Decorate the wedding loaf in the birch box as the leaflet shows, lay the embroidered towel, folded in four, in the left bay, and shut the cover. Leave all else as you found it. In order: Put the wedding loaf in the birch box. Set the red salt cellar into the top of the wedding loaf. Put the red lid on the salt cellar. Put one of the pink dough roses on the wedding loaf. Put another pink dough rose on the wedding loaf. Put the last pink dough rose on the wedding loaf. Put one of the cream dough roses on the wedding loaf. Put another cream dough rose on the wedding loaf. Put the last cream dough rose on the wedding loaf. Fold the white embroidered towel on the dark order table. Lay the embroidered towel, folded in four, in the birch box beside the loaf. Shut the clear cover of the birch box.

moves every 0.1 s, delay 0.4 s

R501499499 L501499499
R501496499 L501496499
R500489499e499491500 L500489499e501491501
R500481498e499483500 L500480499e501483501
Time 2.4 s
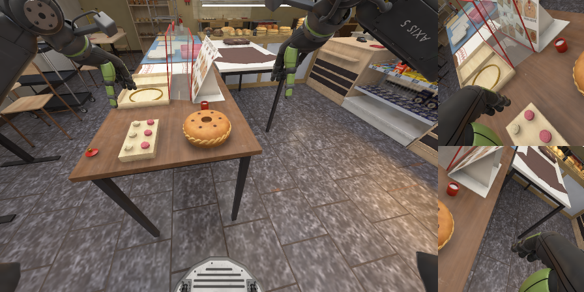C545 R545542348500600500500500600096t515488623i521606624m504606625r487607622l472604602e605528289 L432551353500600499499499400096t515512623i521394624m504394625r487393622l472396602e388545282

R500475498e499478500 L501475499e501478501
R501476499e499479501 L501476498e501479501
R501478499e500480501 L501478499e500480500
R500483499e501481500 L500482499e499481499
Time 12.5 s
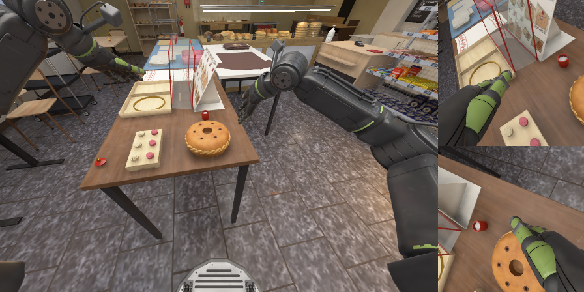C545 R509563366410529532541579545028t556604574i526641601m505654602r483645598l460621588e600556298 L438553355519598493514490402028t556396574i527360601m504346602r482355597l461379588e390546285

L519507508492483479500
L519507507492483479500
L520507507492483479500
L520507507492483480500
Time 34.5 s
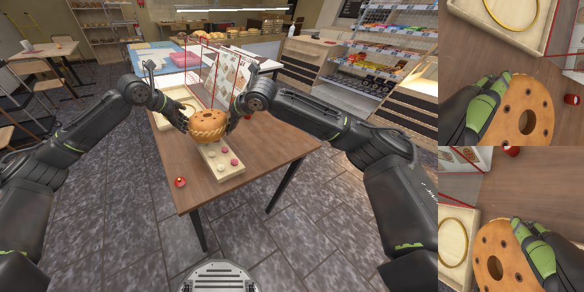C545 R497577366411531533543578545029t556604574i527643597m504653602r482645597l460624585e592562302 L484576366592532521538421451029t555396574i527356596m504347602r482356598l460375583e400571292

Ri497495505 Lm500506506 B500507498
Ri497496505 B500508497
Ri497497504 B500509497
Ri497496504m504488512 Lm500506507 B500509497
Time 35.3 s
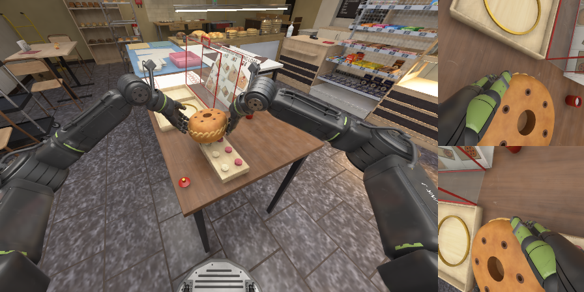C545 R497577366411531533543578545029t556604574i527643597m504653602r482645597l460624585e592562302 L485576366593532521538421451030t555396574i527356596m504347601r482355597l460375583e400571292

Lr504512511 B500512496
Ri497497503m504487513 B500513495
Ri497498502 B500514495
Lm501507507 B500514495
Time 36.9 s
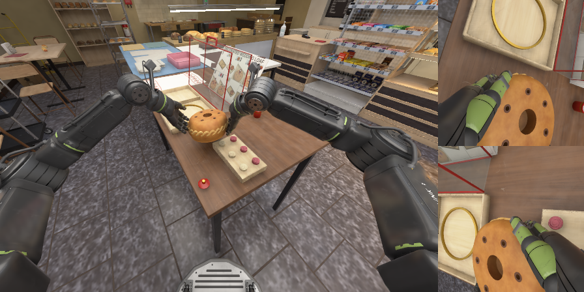C545 R497576366411531533543578545030t556604574i526643597m505654602r482645597l460624585e592562302 L485576366593532521538421451029t555396574i527356596m504347602r482356598l460375583e400571292

Lr505510510 B500518494
Lr505513512 B500518494
Lm500506506 B500518494
Rm502488512 Lr505512511 B500518494
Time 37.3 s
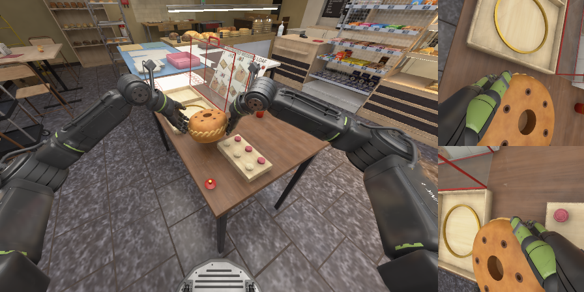C545 R497576366411531533543578545030t556604574i526643597m505654602r482645597l460624585e592562302 L485576366593532521538421451029t555396574i527356596m504347602r482355598l460375583e400571292

Lr504510510 B501518494
Lm501505506r504510510 B501517494
Ri499496504 B500517494
Lr505510510 B500517494
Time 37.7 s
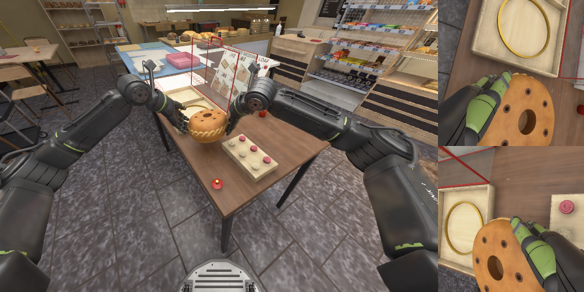C545 R497577366411531533543578545030t556604574i526644597m505654601r482645597l460624585e592562302 L485577366593532521538421451029t555396574i527356596m504347602r482356598l460375583e400571292

Lm501506506r505511510 B500517494
Rm502487512 Lm501505506 B500517494
B500516495
Lm500506506 B500516495
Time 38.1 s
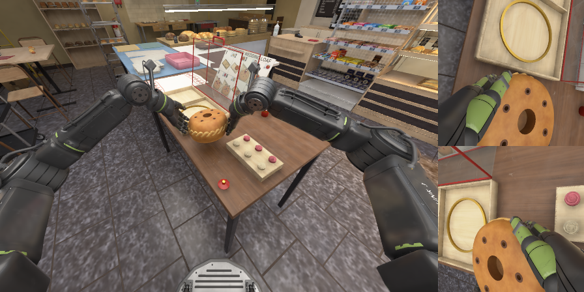C545 R497577366411531533543578545030t556604574i526643597m505654602r482645597l460624585e592562302 L485577366593532521538421451030t555396574i527356596m504346602r482355597l460375583e400571292

Lm500508508 B500516495
Rm502488512 Lr504512511 B500515494
Lm500506507 B501514495
Lr504512511 B501514495
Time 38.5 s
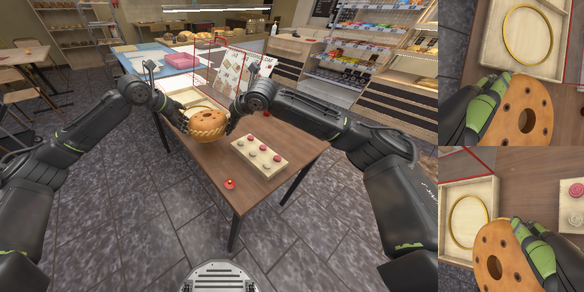C545 R497577366411531533543578545029t556604574i527643597m505653602r482645597l460624585e592562302 L485576366593531521538421451030t555396574i527356596m505346601r483355597l460375583e400571292

Lr504512512 B500514496
Lm501507506 B500513496
Lm501507507 B500512496
Lm501506506r504511511 B500512496
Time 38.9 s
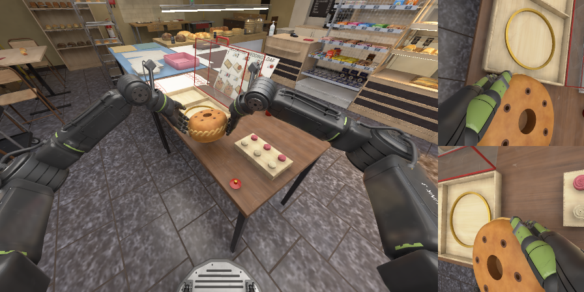C545 R497577366411531533543578544030t556604574i527643597m504654602r482645597l460624585e592562302 L485576366593531521538421451030t555396574i527356596m504347602r483355597l460375583e400571292

Rm502487513 B500511496
B500510496
Lm500506506 B500510496
B500509497
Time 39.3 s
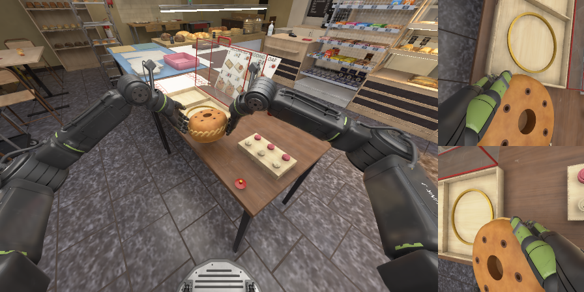C545 R497577366411531533543578544030t556604574i527643597m505654601r482645597l460624585e592562302 L485576366593531521538421451030t555396574i527356596m504347602r483355597l460375583e400571292

Lr504512511 B500508497
B500508498
B500507498
B500506498
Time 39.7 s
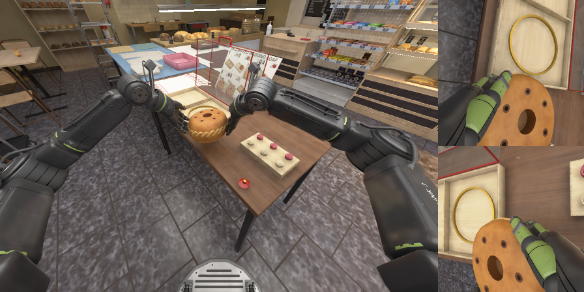C545 R497577366411531533543578545030t556604574i527643597m505654602r482645597l460624585e592562302 L485577366593532521538421451030t555396574i527356596m504346602r483355597l460375583e400571292

B500505498
B500504498
Rm501486513 B500503499
B500503499
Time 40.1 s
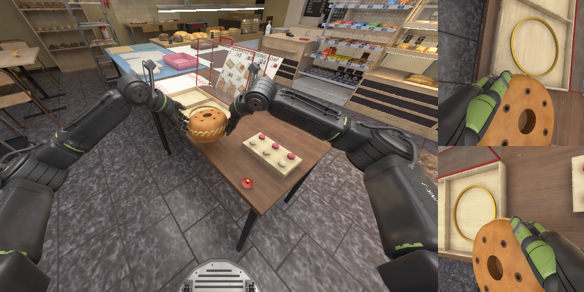C545 R497577366411531533543578545030t556604574i527643597m505654602r482645597l460624585e592562302 L485577366593532521538421451030t555396574i527356596m504347602r482355597l460375583e400571292

Lm501506507
Ri499497504
Rm502487512 Lr504511512 B500501500
B501501500
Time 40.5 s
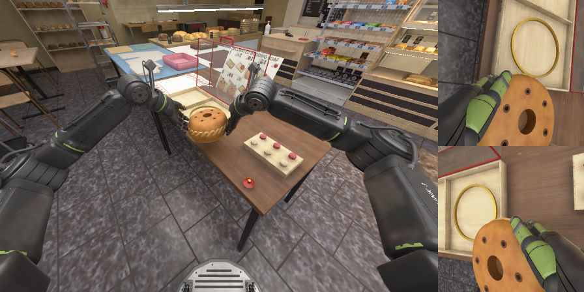C545 R497577366411531533543578545030t556604574i527643597m504654602r482645597l460624585e592562302 L485577366593532521538421451030t555396574i527356596m504347602r482355597l460375583e400571292

Ri499497503 B502502499
Ri499498503 Lr504513513 B503503498
Lm501506506r504515513 B503505498
Lr504515513 B504506498
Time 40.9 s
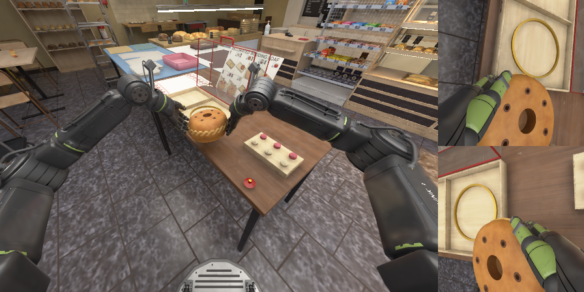C545 R497577366411531533544578544029t556604574i527643597m504653602r482645597l460624585e592562302 L485577366593532521538421451030t555396574i527356596m504346602r482355597l460375583e400571292

Lm500506506r504513512 B505507498
Lr504510510 B506507497
Lr504510509 B506508497
Lm501505505 B506508496
